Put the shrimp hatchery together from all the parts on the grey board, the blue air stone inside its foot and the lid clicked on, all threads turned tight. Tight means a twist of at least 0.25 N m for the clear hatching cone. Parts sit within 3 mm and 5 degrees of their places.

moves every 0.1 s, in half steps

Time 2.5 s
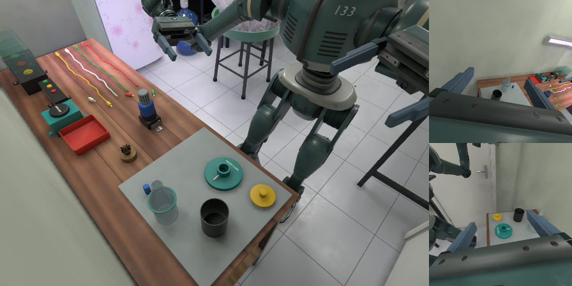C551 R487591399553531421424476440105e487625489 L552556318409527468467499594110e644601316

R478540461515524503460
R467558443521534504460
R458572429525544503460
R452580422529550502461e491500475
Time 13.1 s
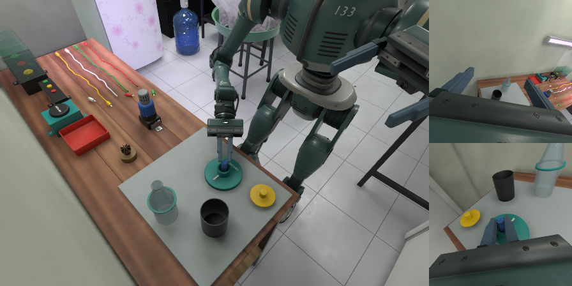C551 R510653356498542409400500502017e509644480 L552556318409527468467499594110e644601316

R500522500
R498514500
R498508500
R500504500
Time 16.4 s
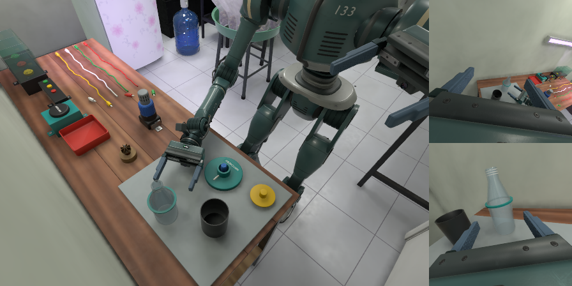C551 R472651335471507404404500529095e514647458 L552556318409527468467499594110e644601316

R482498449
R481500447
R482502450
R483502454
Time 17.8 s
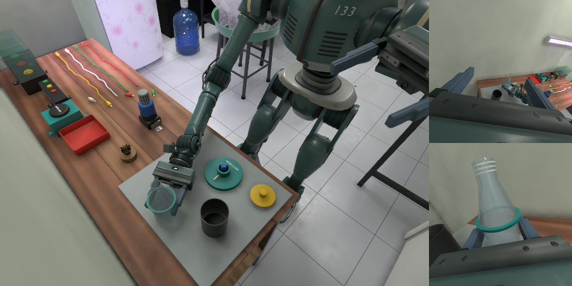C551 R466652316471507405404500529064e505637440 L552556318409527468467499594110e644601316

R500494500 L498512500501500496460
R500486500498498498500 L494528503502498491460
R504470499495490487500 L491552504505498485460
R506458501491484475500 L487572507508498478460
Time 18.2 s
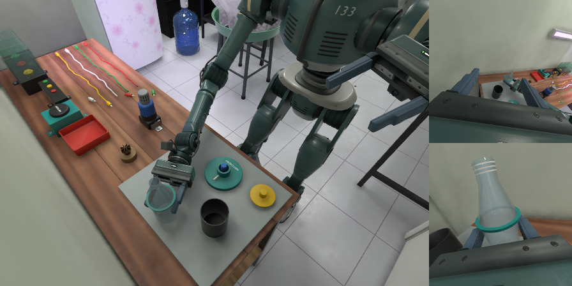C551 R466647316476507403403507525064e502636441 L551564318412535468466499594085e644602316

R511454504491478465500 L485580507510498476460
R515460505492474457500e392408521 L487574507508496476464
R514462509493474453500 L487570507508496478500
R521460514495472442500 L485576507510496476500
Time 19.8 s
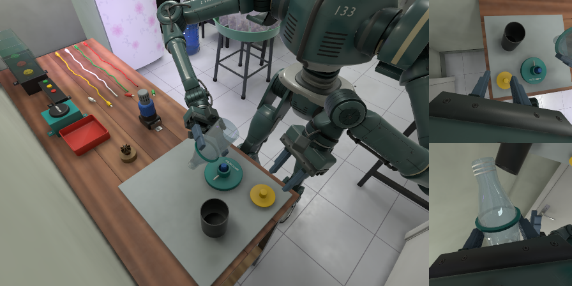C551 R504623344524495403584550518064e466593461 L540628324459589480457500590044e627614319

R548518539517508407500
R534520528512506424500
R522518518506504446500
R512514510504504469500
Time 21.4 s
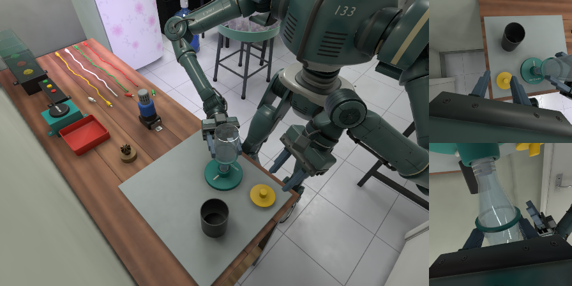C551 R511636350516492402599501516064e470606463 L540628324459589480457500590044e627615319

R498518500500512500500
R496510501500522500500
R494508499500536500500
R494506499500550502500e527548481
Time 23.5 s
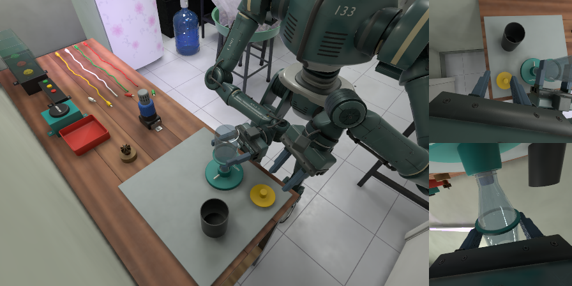C551 R505638353413492451549501413072e506637438 L540628324459589480457500590044e627615319

hold
R502500502500500500524 L500498500502500500540
R507500505 L496492503506492499540
R516502509e516514511 L491484508512482498540
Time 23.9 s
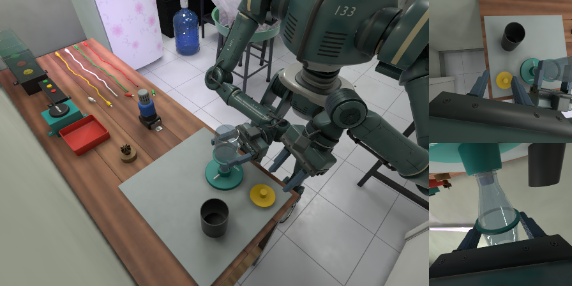C551 R506638353413492451549501413083e506637438 L540627324459589481455499589053e626615319

R532504516e535528522 L482470522522462498534e447480488
R548506525e551536531 L470460534534444495500e428456477
R559506533507500503500e560538537 L456456547539426492500e410432475
R562508537516500507500e564536545 L446458557540416488500e400418479
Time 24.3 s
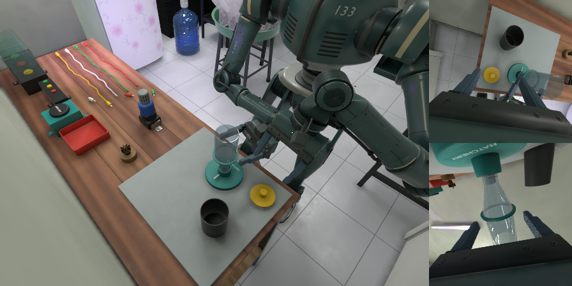C551 R513639357413492451549502413096e515644444 L535621329466593485431486571084e612607316

R557512540537500513500e556530546 L439464565538410486500e398408489
R546514540559498521474e548526548 L436472570536408485500e402402499
R536516536581496531500e522514539 L437484571531406482500e406400510
R525520532597494540500e496502519 L438494569524406479500e413402523
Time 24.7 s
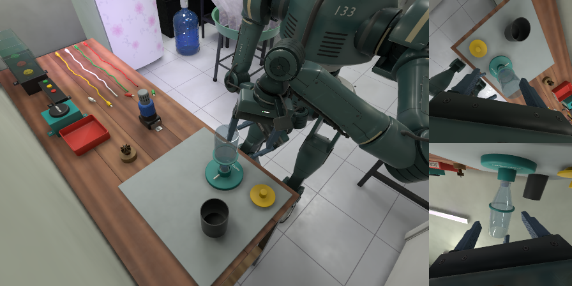C551 R524641365414498449548535419087e525649453 L522614342482598493402483510087e591588315

R517522525604492543500e481496506 L444506560519414480500e425422531
R512522520605488545500e485498507 L454514548513424483500e437460535
R509524515605484545500e488500511 L471518530508444488500e456490527
R506524509603480545500e492500512 L485516517505466493500
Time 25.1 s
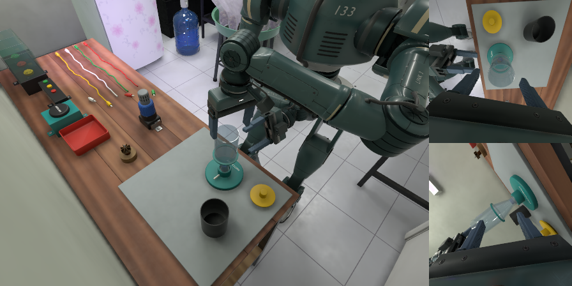C551 R527646371417513445528594479070e522649455 L511616354499600499414498449087e578577321

R500524502603476547500e492500512 L493510507502484498500
R495522497601472548500e494500511
R488522492601468548500e491498508 L500502500500500500500
R485522487599464546500
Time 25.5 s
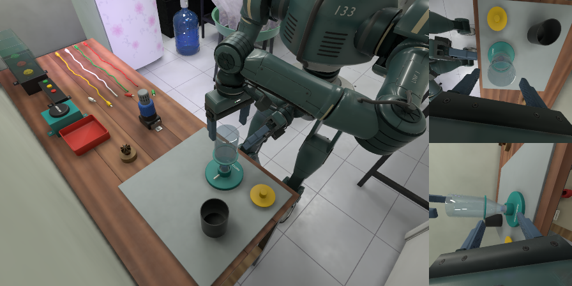C551 R527651370422526443492586551070e520649457 L510617355500600500418500443087e576578322

R480524481597462546500
R475522476593458547500
R473520475584458543500
R475516476573462539500
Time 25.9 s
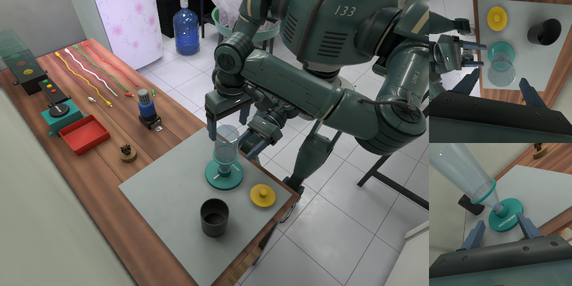C551 R522655366428539443451530582070e511644452 L510617355500600500418500443087e576578322

R480512481550472527500e462476475
R488508488532482516500
R493504495514492508500
R500502498505496503500
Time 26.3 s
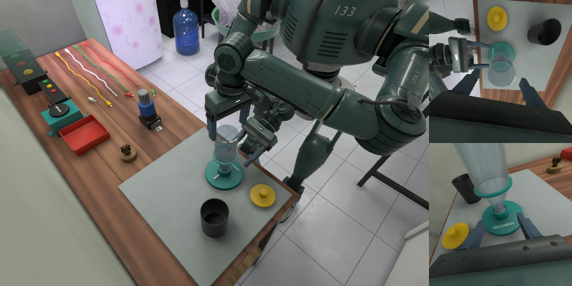C551 R519657363430544443437501578070e506641449 L510617355500600500418500443087e576578322

hold
hold
R498502498 L500502500500492500500
R493508495 L498504498500484498500
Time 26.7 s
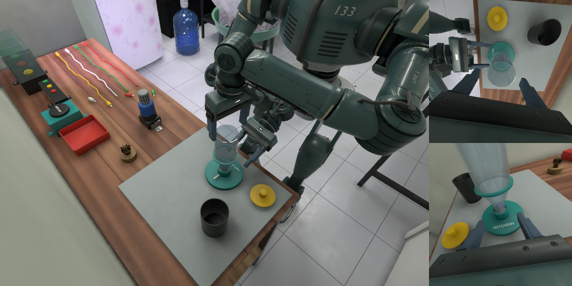C551 R519658363431544443436500577070e505641449 L510617355500600500419500442087e576578322

R488516490 L498514498498476498500
R483522487 L498522498498474498500
R484526489 L498528500500480500500
R486528491 L498528498500488500500
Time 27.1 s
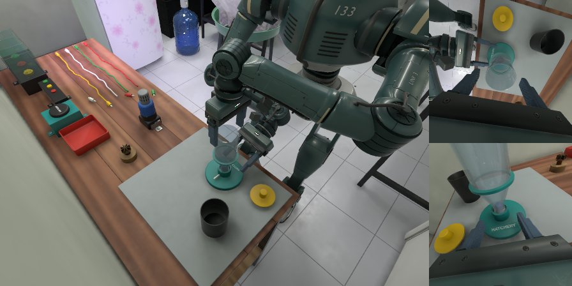C551 R516662360431544443436500577070e505641449 L510621354501600499429500429087e576580323

R493526493 L500522500
R495520497 L500514500
R500520502 L500508500500500500500
R501522504 L500504498500500500472
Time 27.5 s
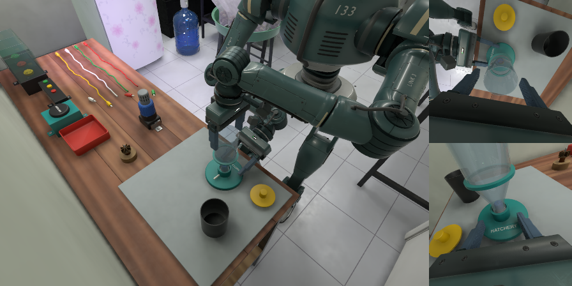C551 R515664359430542442436501577070e505641449 L510625354501600499431500428087e576581323

R501522504
hold
hold
hold
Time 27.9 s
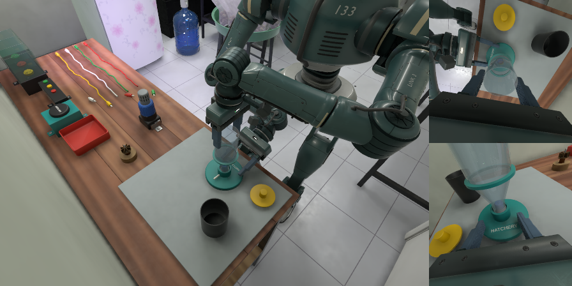C551 R515664359430541441436501577070e505641449 L510625354501600499431499428066e576581323

hold
L498500500500502500491
L498500500500510500500
L498500500500526500500
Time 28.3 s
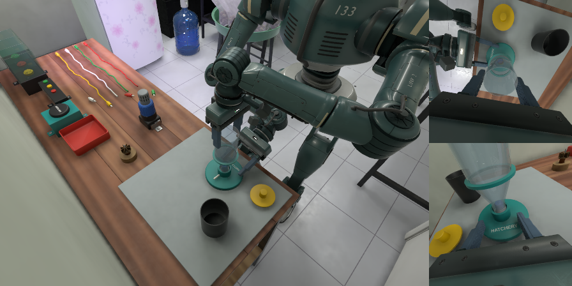C551 R515664359430541441436501577070e505641449 L510625354501600499427499431066e576581323

L498500500500552500500
L500500500500576500500
L498500500500598500500
L500500500500610500500
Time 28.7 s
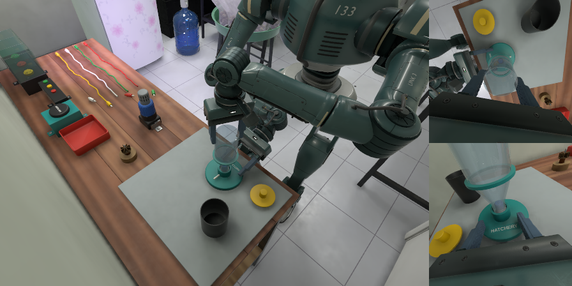C551 R515664359430541441436501577070e505641449 L510625354501600498404500472066e576581323

L500500500500616500500
L500500500500616500500
L500500500502618500500
L500500500502616500500
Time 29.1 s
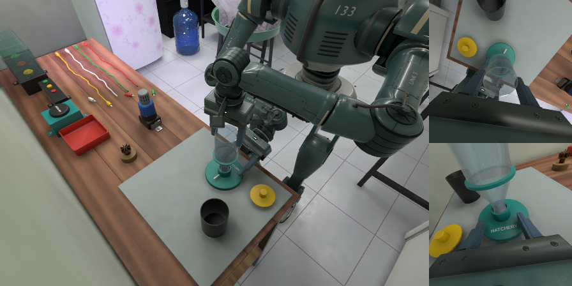C551 R515664359430541441436501577070e505641449 L510625354501600498420501560066e576580323

L500500500502616500500
L500500500502616500500
L500500500500616500500
L500502500502618500500
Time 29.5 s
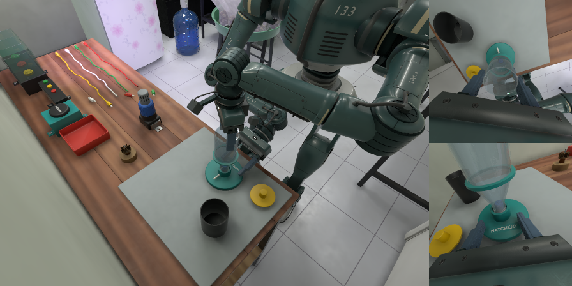C551 R515664359430541441436501577070e505641449 L510625354500600498480502598066e576579322

L500502500502616498500
L500502500502618498500
L500502500502618500500
L500502500502616500500
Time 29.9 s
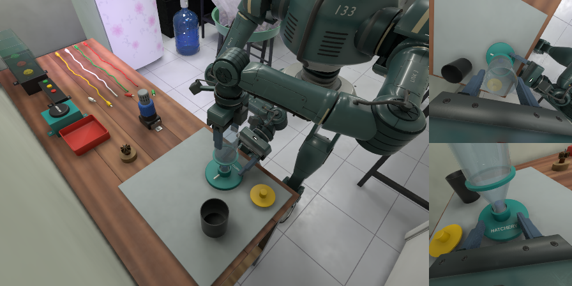C551 R515664359430541441436501577070e505641449 L510625354500600498567501574066e576578322

L500502500502616500500
L500502500502618498500
L500502498502616498500
L500502498502616498500
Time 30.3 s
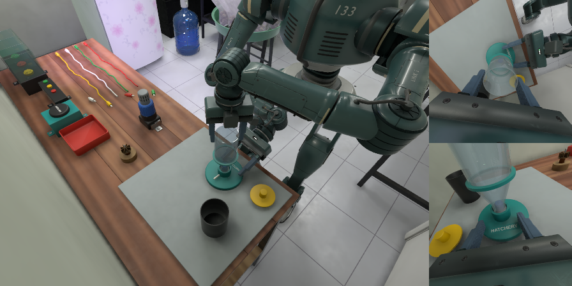C551 R515664359430541441436501577070e505641449 L510626354500600498600500500066e576578322

L500502498502618498500
L500502498502618498500
L500502498500616498500
L500502498500616498500
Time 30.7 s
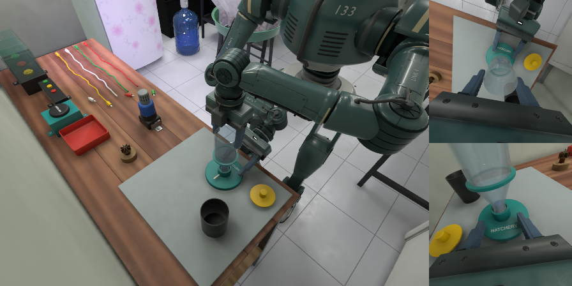C551 R515664359430541441436501577070e505641449 L510626354500600499575499433066e577577322

L500502498500616498500
L500502498500616498500
L500502498500606498500
L500502500500592500500
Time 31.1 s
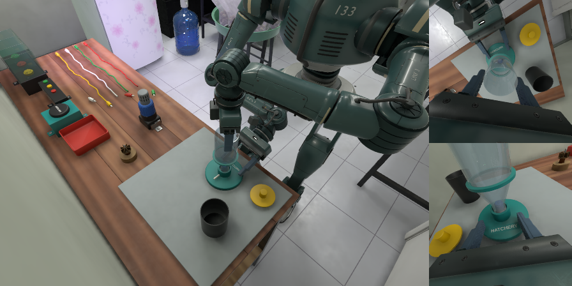C551 R515664359430541441436501577070e505641449 L510626354500600499496499400066e577577322

L500502500500566500500
L498502500500542498510
L498502500500520498500
hold
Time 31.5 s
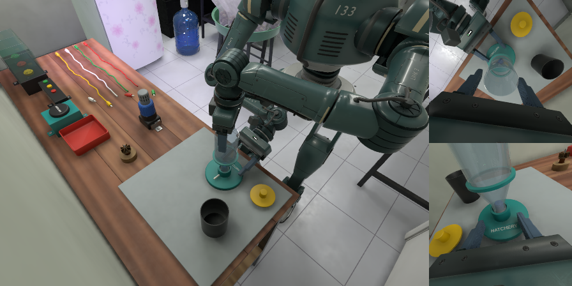C551 R515664359430541441436501577070e505641449 L510626354501600498470499405076e576577322

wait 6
L498502498
hold
hold
hold
L500502498500488500508
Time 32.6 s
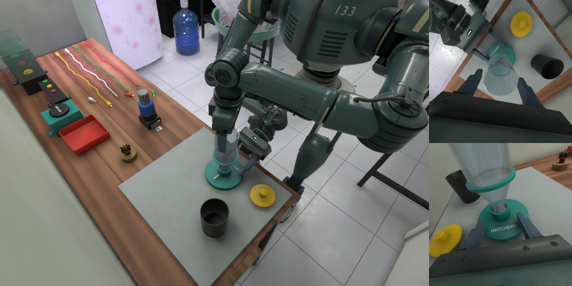C551 R515664359430541441436501577070e505641449 L510626354501600498470499404076e576577322

L500502498500474500500
L498502498500448500500
L498500498500424500500
L498500498500404500500
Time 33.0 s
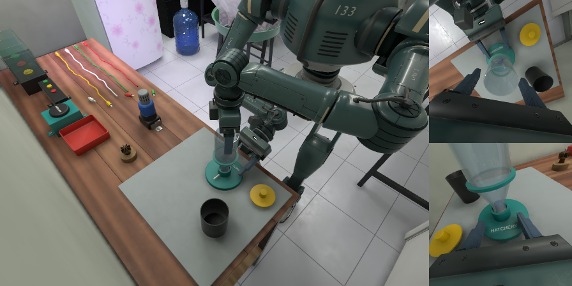C551 R515664359430541441436501577070e505641449 L510626354501600498504498400084e576577322

L500500498500392500500
L500502498500386500500
L498502498500384500500
L498502498500384500500
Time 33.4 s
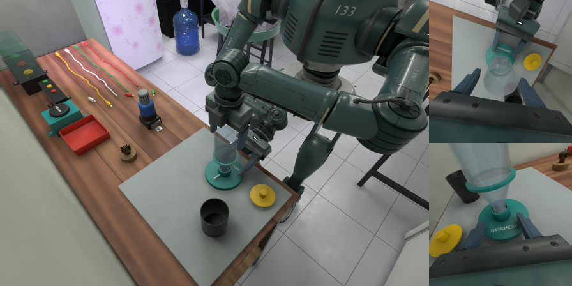C551 R515664359430541441436501577070e505641449 L510626354501600499581498441084e576577322

L498502498500384500500
L500502498500384500500
L500502498500384500500
L500500498500382500500
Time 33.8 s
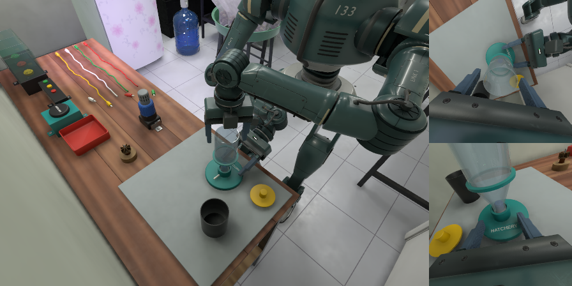C551 R515664359430541441436501577070e505641449 L510626354501600499598500520084e576578322

L498500498500382500500
L498502498500384498500
L498502498500382498500
L500502500500384500500
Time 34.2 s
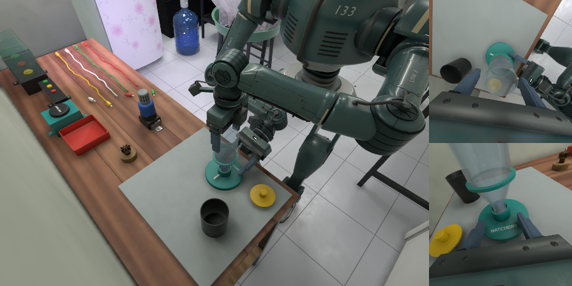C551 R515664359430541441436501577070e505641449 L510626354501600499550501586084e576578323

L500502500500384500500
L500502498500384500500
L498500498500382500500
L498500498500384500500
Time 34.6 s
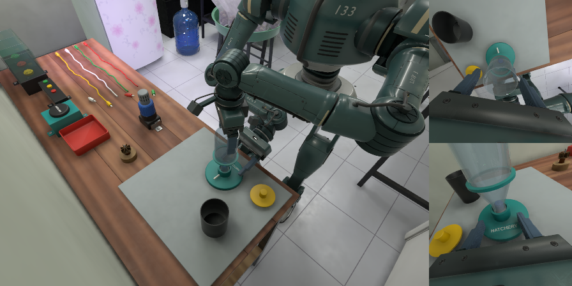C551 R515664359430541441436501577070e505641449 L510626354500600499470501595084e576579322

L498502498500384498500
L500502498500382498500
L500502498498384500500
L500502498498384500500
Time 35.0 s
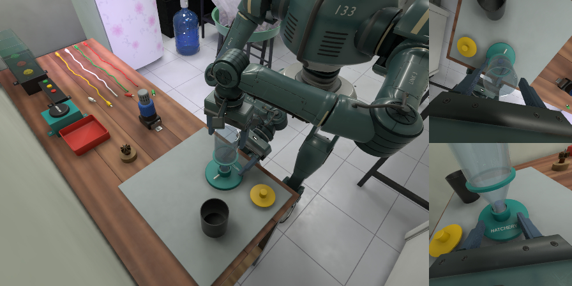C551 R515664359430541441436501577070e505641449 L510626354501600498409501542084e576580323

L498502498500384500500
L498500498500382500500e498512502
L498500500500384500500
L500502500500394500500
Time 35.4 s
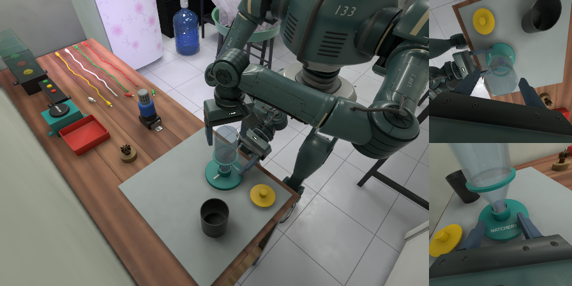C551 R515664359430541441436501577070e505641449 L510626354501600498407500463084e576582323

L498502498500410500474
L498502498500434500500
L498502498502460500500
L500502498502480500500
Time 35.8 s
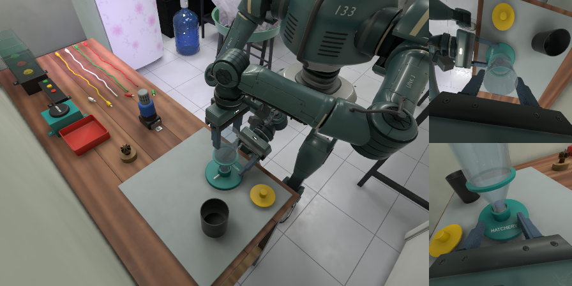C551 R515664359430541441436501577070e505641449 L510626354500600498431499428066e576583323

hold
hold
L500502498500512498491
L500502498500528498500
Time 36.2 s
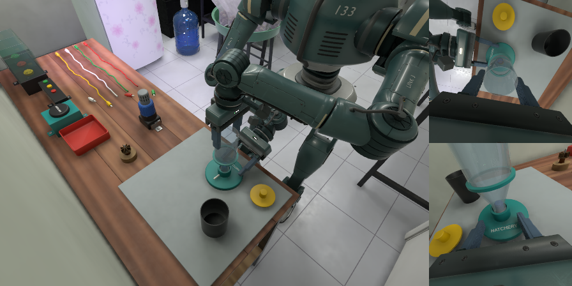C551 R515664359430541441436501577070e505641449 L510626354500600498430499429066e576583323

L500502498500554500500
L500502498500578500500
L498502498500598498500
L498502498500610498500
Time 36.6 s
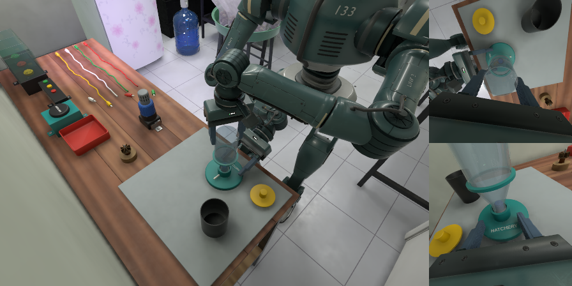C551 R515664359430541441436501577070e505641449 L510626354501600498402500482066e576582323

L500502498500618500500
L500502498500618500500
L498502498500618498500
L498502498500618498500
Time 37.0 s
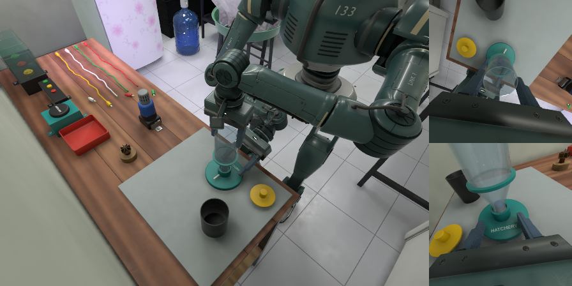C551 R515664359430541441436501577070e505641449 L510626354500600498421501561066e576580323

L500502498500618500500
L500502498500618500500
L498502498500618498500
L498502498500618498500
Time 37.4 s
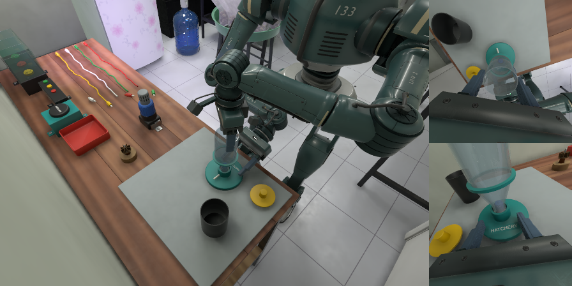C551 R515664359430541441436501577070e505641449 L510626354501600498493502600066e576579322

L498502498500618500500
L498502498500618500500
L498502498500618500500
L498502498500618500500
